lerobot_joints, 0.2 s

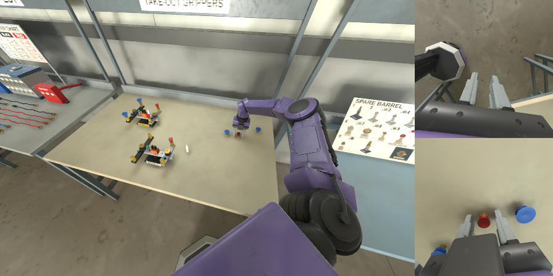R joints 104 53 35 61 104 69 21, 548 -517 21, 0 0 -100, 70 71 0, 44. L joints 134 104 62 126 -37 -137 2, 351 429 221, 0 0 -100, 96 27 0, 26. Torso joints 734. Base. Head -30 48. Camera 119 -39 668, 58 -33 -75, -50 -87 0
{"right_j1.pos": 104.2, "right_j2.pos": 52.7, "right_j3.pos": 35.1, "right_j4.pos": 61.4, "right_j5.pos": 103.6, "right_j6.pos": 68.5, "right_j7.pos": 20.6, "right_grip.pos": 47, "left_j1.pos": 133.6, "left_j2.pos": 103.8, "left_j3.pos": 61.9, "left_j4.pos": 125.7, "left_j5.pos": -37.4, "left_j6.pos": -137.4, "left_j7.pos": 2.3, "left_grip.pos": 28, "t1.pos": 734.4, "forward.pos": 0.0, "left.pos": 0.0, "turn_left.pos": 0.0, "pan.pos": -29.9, "tilt.pos": 48.4}

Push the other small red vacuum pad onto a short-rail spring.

{"right_j1.pos": 103.6, "right_j2.pos": 52.6, "right_j3.pos": 35.3, "right_j4.pos": 61.1, "right_j5.pos": 103.8, "right_j6.pos": 68.1, "right_j7.pos": 20.6, "right_grip.pos": 47, "left_j1.pos": 133.6, "left_j2.pos": 103.8, "left_j3.pos": 61.9, "left_j4.pos": 125.7, "left_j5.pos": -37.4, "left_j6.pos": -137.4, "left_j7.pos": 2.3, "left_grip.pos": 28, "t1.pos": 734.4, "forward.pos": 0.0, "left.pos": 0.0, "turn_left.pos": 0.0, "pan.pos": -29.8, "tilt.pos": 48.4}
